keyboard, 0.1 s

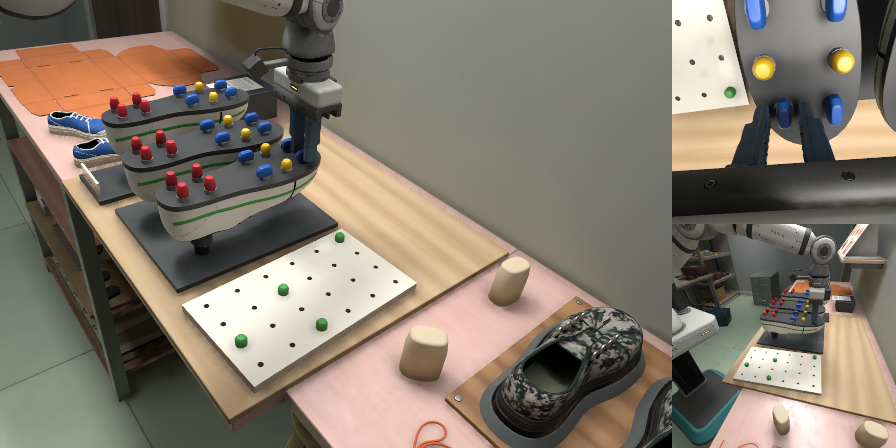R -16 391 736, 0 100 0, -64 0 77, 24. Camera 558, 5 59 81, 100 -9 0

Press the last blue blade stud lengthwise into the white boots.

> r2
